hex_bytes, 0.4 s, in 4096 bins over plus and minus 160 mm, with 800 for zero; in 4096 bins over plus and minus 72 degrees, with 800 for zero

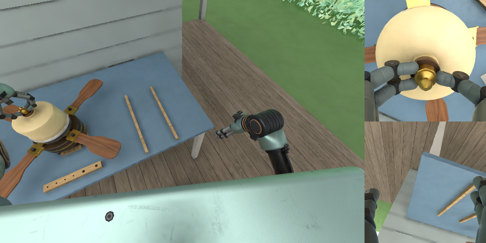R 215 579 321, -15 87 47, -71 23 -67, 126, tips 0 -75 146, 12 74 147, -12 74 147. L -667 510 343, 0 100 0, -52 0 -85, 19, tips 0 20 129, 12 -16 131, -12 -16 131. Base. Camera 800, 0 87 50, 100 0 0

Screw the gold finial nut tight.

8008008008008008000008008008008008008008008008007FE8007FF7FC7FFA54F6B800800800800800800800800800800800800
